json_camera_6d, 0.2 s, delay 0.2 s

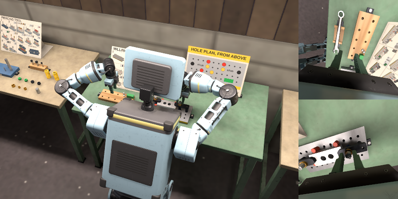R 205 14 1843, 3 68 73, 92 26 -29, 27. L -239 -67 1858, 4 68 73, 34 -69 63, 36. Base. Camera 1468, -4 -68 -73
{"right": {"position": [0.205, 0.014, 1.843], "rotation": [0.390, -0.679, 0.622, 0.920, 0.265, -0.288], "gripper": 0.027}, "left": {"position": [-0.239, -0.067, 1.858], "rotation": [-0.940, -0.223, 0.260, 0.340, -0.694, 0.634], "gripper": 0.036}, "base": [0.000, 0.000, 0.000]}

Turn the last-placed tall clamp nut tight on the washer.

{"right": {"position": [0.205, 0.014, 1.843], "rotation": [-0.487, -0.624, 0.611, 0.873, -0.374, 0.313], "gripper": 0.027}, "left": {"position": [-0.238, -0.067, 1.858], "rotation": [-0.940, -0.223, 0.259, 0.340, -0.694, 0.634], "gripper": 0.036}, "base": [0.000, 0.000, 0.000]}
